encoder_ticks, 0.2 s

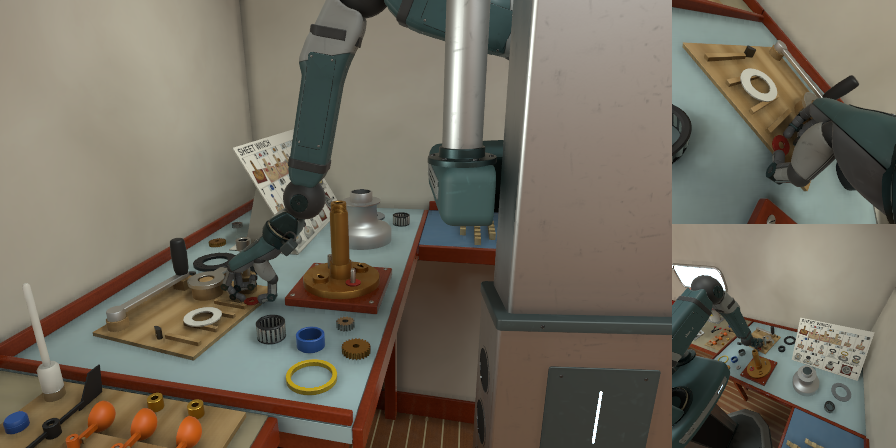R joints -86 59 109 -24 0, 83 536 4, 0 0 -100, 7 100 0, 14, tips 17 26 107, 18 66 108, 6 44 70. Torso joints 721. Base. Camera -687 264 408, 95 12 -30, 12 -99 -4
1070,2714,3286,1770,2049,14,17,26,107,18,66,108,6,44,70,721,0,0,2048

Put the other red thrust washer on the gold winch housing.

1070,2714,3286,1771,2049,0,17,29,106,18,61,107,6,44,68,721,0,0,2048
